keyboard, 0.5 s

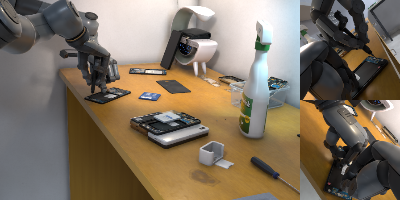R -155 315 1079, 0 100 1, 69 -1 72, 0, tips 21 39 123, 24 51 123, 6 56 125, -14 43 56. L -122 361 1131, 26 88 -39, -48 47 74, 0, tips 23 -44 81, 23 -39 120, 6 -44 75, -13 -40 67. Base. Camera 377, 1 32 95, 100 -4 0

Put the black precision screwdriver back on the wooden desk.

R> d2 f4 thumb 0 4 -3 index -1 -2 -1 middle 0 -1 -1
